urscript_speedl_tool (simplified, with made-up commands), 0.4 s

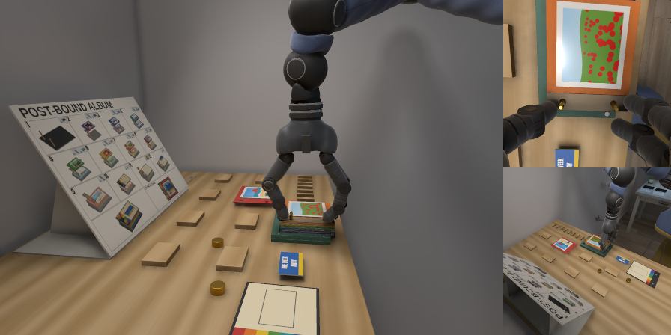R 105 236 626, 4 100 -1, 99 -4 -15, 70, tips 0 -47 175, 15 52 178, -15 40 175. Base. Camera 295, 0 23 97, 100 1 0

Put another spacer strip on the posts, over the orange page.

speedl(in_tool([0.000, 0.000, 0.000, 0.00, 0.00, 0.00]), a=5)
rq_move(116)
set_thumb([0.000, -0.013, 0.001])
set_index([0.000, -0.003, 0.000])
set_middle([0.000, 0.025, 0.003])
set_base([0.000, 0.000, 0.000])
